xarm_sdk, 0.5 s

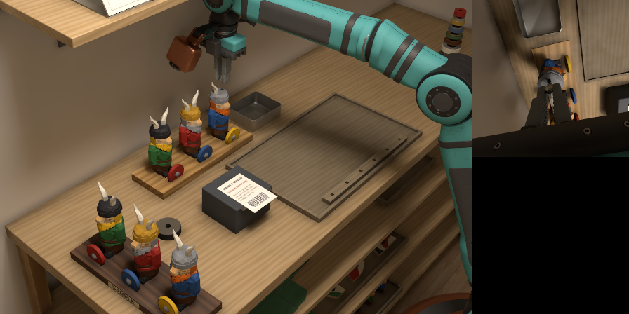R 815 221 194, 0 0 -100, -99 -11 0, 10. Base. Camera -240 1190 1043, 57 -55 -61, -68 -73 3
arm.set_servo_cartesian([815.0, 221.4, 194.0, -179.8, -0.2, -83.6])
arm.set_gripper_position(75)
base.move(0.0, 0.0, 0.0)

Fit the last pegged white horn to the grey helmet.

arm.set_servo_cartesian([817.2, 221.3, 192.4, -179.7, -0.1, -83.6])
arm.set_gripper_position(0)
base.move(0.0, -0.2, 0.0)
